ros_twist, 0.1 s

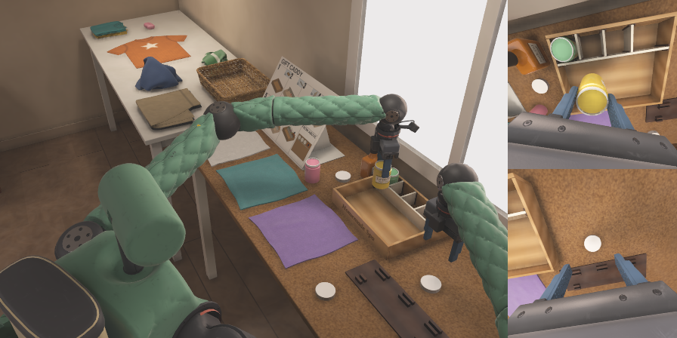R 677 -430 153, 0 0 -100, -40 -92 0, 79. L 883 -156 161, 0 0 -100, -74 -67 0, 53. Base. Camera -282 -662 1057, 60 54 -59, 65 -76 -4

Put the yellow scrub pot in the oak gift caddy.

right_twist: {linear: {x: 0.000, y: 0.000, z: 0.000}, angular: {x: 0.00, y: 0.00, z: 0.00}}
right_gripper: {position: 0.079}
left_twist: {linear: {x: 0.027, y: -0.072, z: -0.004}, angular: {x: -0.02, y: -0.03, z: -0.69}}
left_gripper: {position: 0.043}
cmd_vel: {linear: {x: 0.000, y: 0.000}, angular: {z: 0.00}}
